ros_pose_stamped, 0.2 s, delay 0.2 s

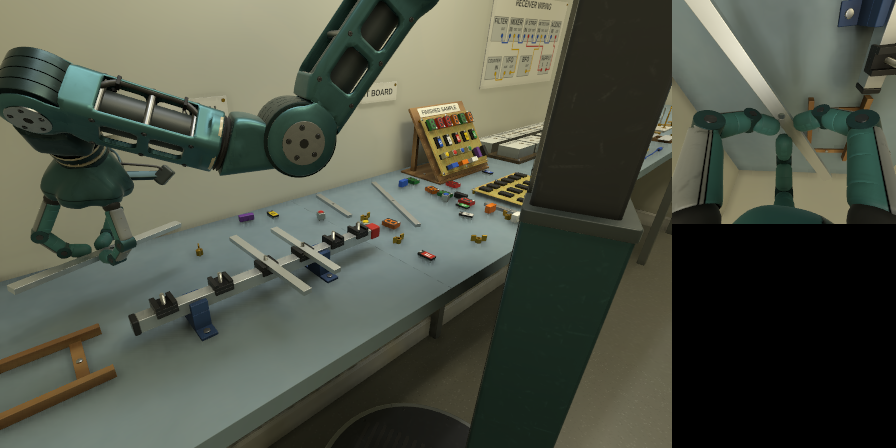R 447 313 96, 14 10 -99, -54 84 1, 15, tips 0 -14 133, 17 10 136, -12 7 133. Base. Camera -69 547 368, 44 -79 -44, -87 -49 0
pose: {position: {x: 0.4466, y: 0.3131, z: 0.0958}, orientation: {x: -0.282, y: 0.955, z: 0.028, w: 0.081}}
gripper: {position: 0.0153}
thumb: {thumb_x: 0.0000, thumb_y: -0.0141, thumb_z: 0.1333}
index: {index_x: 0.0174, index_y: 0.0100, index_z: 0.1359}
middle: {middle_x: -0.0118, middle_y: 0.0068, middle_z: 0.1327}
base: {forward: 0.0000, left: 0.0000, turn_left: 0.000}

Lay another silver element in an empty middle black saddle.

pose: {position: {x: 0.3708, y: 0.2846, z: 0.0953}, orientation: {x: -0.546, y: 0.836, z: 0.003, w: 0.056}}
gripper: {position: 0.0007}
thumb: {thumb_x: 0.0000, thumb_y: -0.0119, thumb_z: 0.1314}
index: {index_x: 0.0064, index_y: 0.0037, index_z: 0.1290}
middle: {middle_x: -0.0069, middle_y: 0.0038, middle_z: 0.1288}
